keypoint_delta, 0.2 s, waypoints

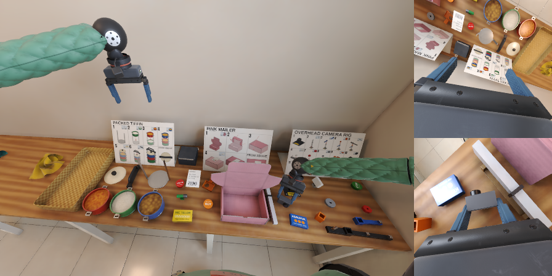R 431 819 370, -28 85 -46, -85 1 53, 57. L -288 300 534, 0 100 0, -100 0 -7, 110. Base. Camera 865, 0 69 72, 100 0 0

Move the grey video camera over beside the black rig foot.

R534480492466500510497499519 L500500499501499501501499501 B500500500
